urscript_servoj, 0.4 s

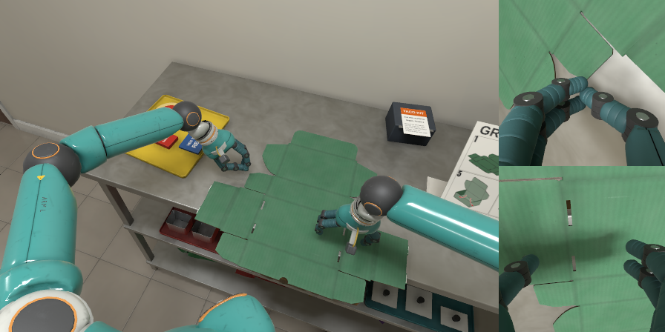R joints 87 54 -80 108 82 -72 -17, 459 -113 912, 14 9 -99, -2 100 9, 89, tips 0 -54 146, 12 53 147, -12 53 147. L joints 72 60 -69 78 110 -53 -28, 581 193 902, 21 -52 -83, -57 62 -54, 0, tips 0 6 144, 12 -2 146, -12 -2 146. Torso joints 483. Base. Camera 45 -21 1633, 58 21 -79, 34 -94 0
servoj([1.5111, 0.9431, -1.3888, 1.8793, 1.4227, -1.2653, -0.3018]) # right
rq_move(74) # right
set_thumb([0.000, -0.054, 0.146]) # right
set_index([0.012, 0.053, 0.147]) # right
set_middle([-0.012, 0.053, 0.147]) # right
servoj([1.2651, 1.0503, -1.2088, 1.3651, 1.9120, -0.9244, -0.4826]) # left
rq_move(255) # left
set_thumb([0.000, 0.006, 0.144]) # left
set_index([0.012, -0.002, 0.146]) # left
set_middle([-0.012, -0.002, 0.146]) # left
set_torso([0.483])
set_base([0.000, 0.000, 0.0000])

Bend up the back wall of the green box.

servoj([1.5341, 0.8950, -1.4269, 2.1035, 1.2854, -1.3063, -0.0067]) # right
servoj([1.1283, 1.0091, -1.0757, 1.2161, 2.1845, -0.9013, -0.3844]) # left
set_thumb([0.000, 0.006, 0.143]) # left
